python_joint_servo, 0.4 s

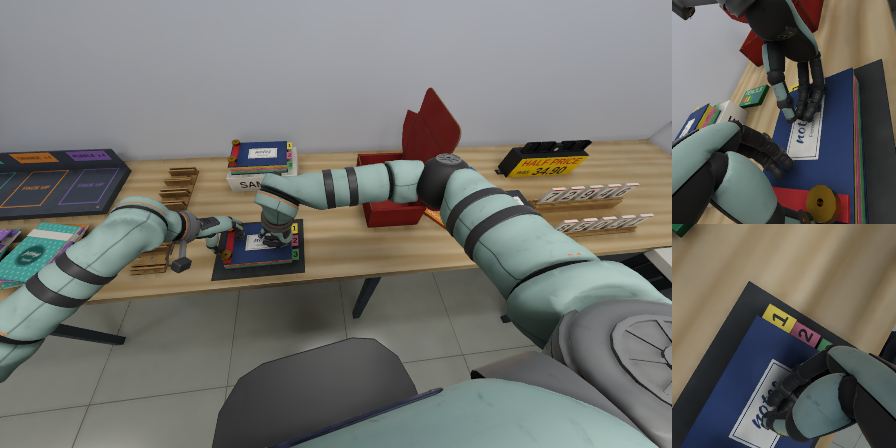R joints 78 28 -76 97 -136 85 -5, 462 64 53, 33 71 -62, -27 -56 -78, 5, tips 13 31 105, 18 48 105, 3 49 107. L joints 39 51 -36 113 82 -76 21, 463 145 54, -1 1 -100, -59 81 1, 41, tips 10 -10 104, 18 -64 105, 3 -64 105. Torso joints 232. Base. Camera 136 -19 545, 54 -17 -82, -25 -97 4
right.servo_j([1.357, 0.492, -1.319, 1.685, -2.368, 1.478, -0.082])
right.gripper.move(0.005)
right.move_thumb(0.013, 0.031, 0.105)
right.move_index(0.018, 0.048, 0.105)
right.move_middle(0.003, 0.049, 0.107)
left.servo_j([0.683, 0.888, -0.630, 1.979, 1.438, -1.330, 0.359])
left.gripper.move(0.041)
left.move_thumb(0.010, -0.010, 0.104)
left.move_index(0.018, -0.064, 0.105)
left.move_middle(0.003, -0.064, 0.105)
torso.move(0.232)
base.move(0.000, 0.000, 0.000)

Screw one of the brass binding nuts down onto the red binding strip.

right.servo_j([1.345, 0.489, -1.325, 1.687, -2.387, 1.466, -0.069])
right.gripper.move(0.019)
right.move_thumb(0.012, 0.031, 0.104)
right.move_index(0.018, 0.049, 0.105)
right.move_middle(0.002, 0.078, 0.110)
left.servo_j([0.683, 0.861, -0.651, 2.038, 1.379, -1.366, 0.463])
left.gripper.move(0.033)
left.move_thumb(0.015, -0.019, 0.104)
torso.move(0.230)
